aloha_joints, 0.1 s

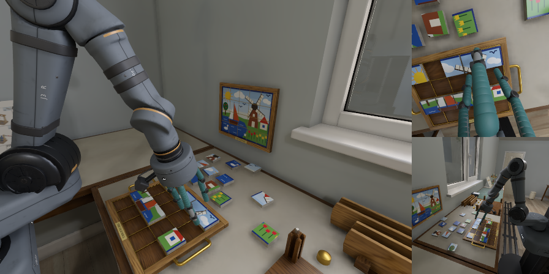R joints -17 46 10 145 -136 -13 90, 490 -67 45, 31 -3 -95, 40 -91 15, 70. Torso joints 629. Base. Camera 218 -410 431, 63 68 -37, 73 -68 -1
[-0.298, 0.808, 0.182, 2.524, -2.375, -0.226, 1.574, 0.55, 0.629, 0.000, 0.000, 0.000]

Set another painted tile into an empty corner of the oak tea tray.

[-0.311, 0.830, 0.153, 2.486, -2.502, -0.301, 1.705, 0.55, 0.629, 0.000, 0.000, 0.000]
